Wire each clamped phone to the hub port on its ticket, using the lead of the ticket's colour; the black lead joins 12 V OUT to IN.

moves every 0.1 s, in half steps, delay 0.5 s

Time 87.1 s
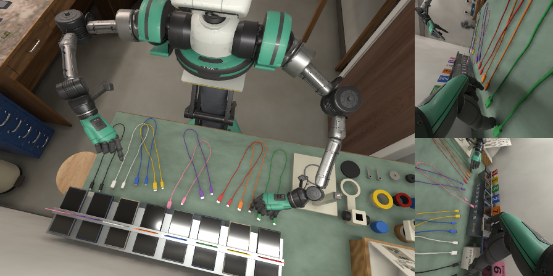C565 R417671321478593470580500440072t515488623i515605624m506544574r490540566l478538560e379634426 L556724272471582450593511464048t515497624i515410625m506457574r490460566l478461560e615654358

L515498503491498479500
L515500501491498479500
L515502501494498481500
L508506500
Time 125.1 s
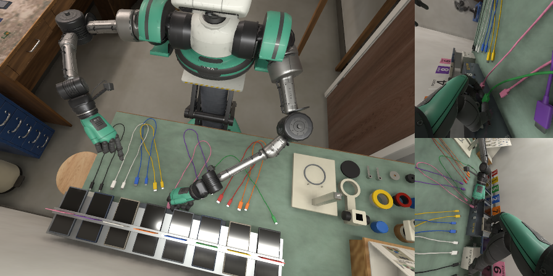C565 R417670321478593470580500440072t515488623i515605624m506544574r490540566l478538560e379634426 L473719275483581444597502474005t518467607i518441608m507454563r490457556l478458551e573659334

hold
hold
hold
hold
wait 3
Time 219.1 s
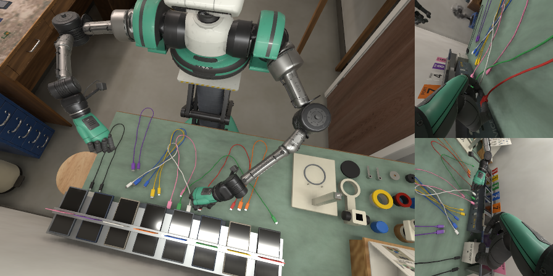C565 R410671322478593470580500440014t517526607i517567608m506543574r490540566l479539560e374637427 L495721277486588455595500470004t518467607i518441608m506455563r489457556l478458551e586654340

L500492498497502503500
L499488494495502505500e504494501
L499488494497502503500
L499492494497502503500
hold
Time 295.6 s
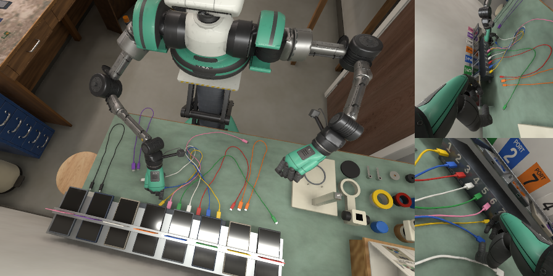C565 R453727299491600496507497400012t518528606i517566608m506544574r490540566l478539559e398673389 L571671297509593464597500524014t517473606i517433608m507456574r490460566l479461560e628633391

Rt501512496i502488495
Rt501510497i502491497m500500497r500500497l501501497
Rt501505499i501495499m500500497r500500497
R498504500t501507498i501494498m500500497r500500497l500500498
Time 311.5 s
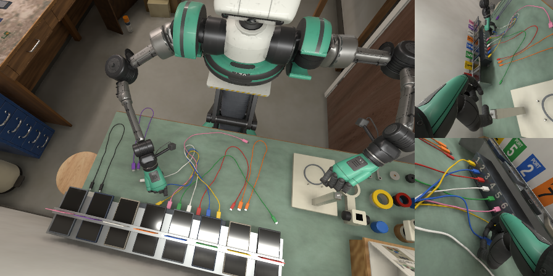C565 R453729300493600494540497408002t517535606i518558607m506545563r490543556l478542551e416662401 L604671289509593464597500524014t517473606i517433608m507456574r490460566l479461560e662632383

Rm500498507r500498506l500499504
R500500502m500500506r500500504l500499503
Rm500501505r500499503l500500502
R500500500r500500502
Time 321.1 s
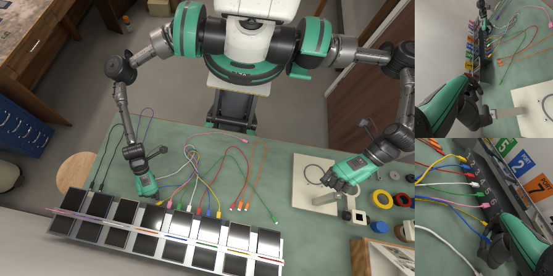C565 R446725295492600494540497408002t518534606i518558608m507544567r491540559l479540554e416660399 L604671289509593464597500524014t517473606i517433608m507456574r490460566l479461560e662632383

R559446491500446502500r500501499
R561454489500450502500
R564466486500454502500e530494440
R568478483500460502500
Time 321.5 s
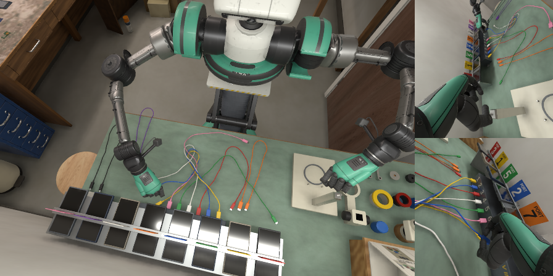C565 R452710294493599492566499425002t518534606i518557608m507544564r490541557l478541552e416657395 L604671289509593464597500524014t517473606i517433608m507456574r490460566l479461560e662632383

R565494477500470500500
R558508473500480500500
R537518465500490500500
R520520463
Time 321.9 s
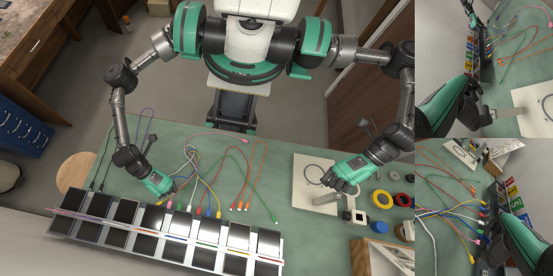C565 R464698292496599490590499456002t518534606i518557608m507545563r490542556l478542551e420657385 L604671289509593464597500524014t517473606i517433608m507456574r490460566l479461560e662632383

R507516468
R501512477
R497506488
hold
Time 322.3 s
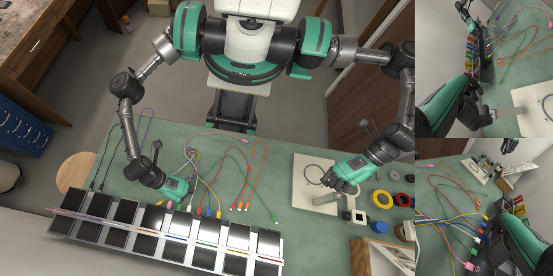C565 R478697288498599489598500479002t518534606i518557608m507545563r490542556l478542551e429657373 L604671289509593464597500524014t517473606i517433608m507456574r490460566l479461560e662632383

hold
hold
hold
R503498497502498498500
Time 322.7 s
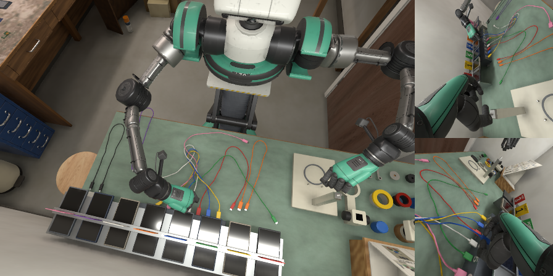C565 R481700281498599489598500480002t518534606i518557608m507545563r490542556l478542551e435658367 L604671289509593464597500524014t517473606i517433608m507456574r490460566l479461560e662632383

R507498492505498497500
R506498490503498497500
R503500493502498498500
R499500496
hold
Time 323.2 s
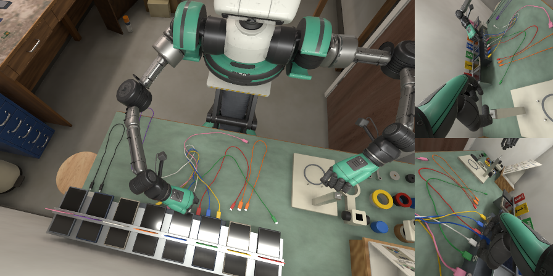C565 R481700280498599489598500480002t518534606i518557608m507545563r490542556l478542551e435658367 L604671289509593464597500524014t517473606i517433608m507456574r490460566l479461560e662632383

hold
R502498500502500500500
hold
R502498498
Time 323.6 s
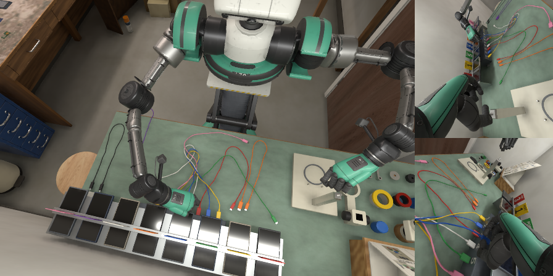C565 R482700279500600491598498482002t518534606i518557608m507545563r490542556l478542551e437658364 L604671289509593464597500524014t517473606i517433608m507456574r490460566l479461560e662632383

R499500496
R499500494
R499498494
hold
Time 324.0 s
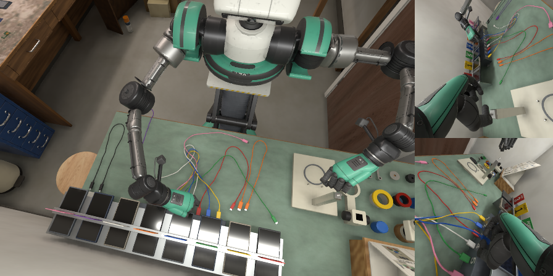C565 R482700278501600492598498482002t518534606i518557608m507545563r490542556l478542551e438658364 L604671289509593464597500524014t517473606i517433608m507456574r490460566l479461560e662632383

hold
R498500498500502500500
hold
hold
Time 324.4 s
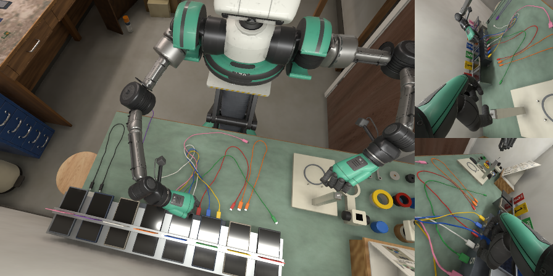C565 R482700278501600492598498482002t518534606i518557608m507545563r490542556l478542551e439657363 L604671289509593464597500524014t517473606i517433608m507456574r490460566l479461560e662632383

hold
hold
R500498498t501513493i503487492r500501500
Rt502519489i504482488
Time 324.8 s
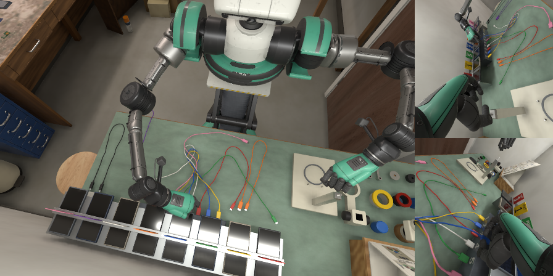C565 R482700278501600492598498481002t518534606i519557608m507545563r490542556l478542551e439657363 L604671289509593464597500524014t517473606i517433608m507456574r490460566l479461560e662632383

R499498496i504482487
Rt502521488i505481487
R496500493
R496500491
R496498491
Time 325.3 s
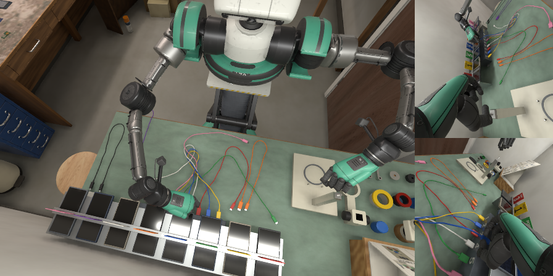C565 R482700277501600492598498481002t518534606i518557608m507545563r490542556l478542551e439657363 L604671289509593464597500524014t517473606i517433608m507456574r490460566l479461560e662632383

R496498491i505480485
hold
hold
R497500495
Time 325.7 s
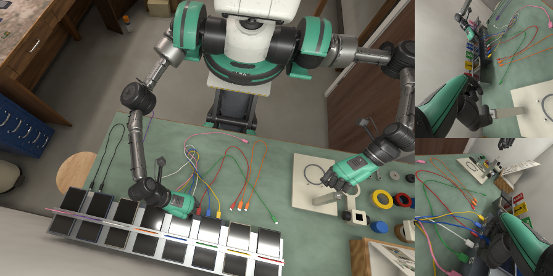C565 R482700277501600492598498481002t519535607i518558608m507545563r490543556l478542551e439657362 L604671290509593464597500524014t517473606i517433608m507456574r490460566l479461560e662632383

hold
hold
R497500495498498500500
R499500494497496503500
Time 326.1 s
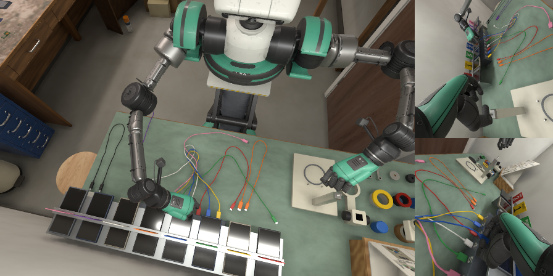C565 R482700276501600492598498481002t520535607i518557608m507545563r490543556l478542551e440657362 L604671290509593464597500524014t517473606i517433608m507456574r490460566l479461560e662632383

R496500493495496503500
R496500491496496501500t499520487
R495500489496498501500
R495500487
hold
R496500493
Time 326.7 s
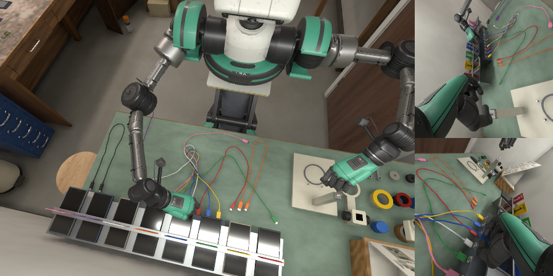C565 R482700276499600491599499484002t520535607i518557608m507545563r490543556l478542551e440657362 L604671290509593464597500524014t517473606i517433608m507456574r490460566l479461560e662632383

hold
hold
hold
R497498497t498514492i503484490
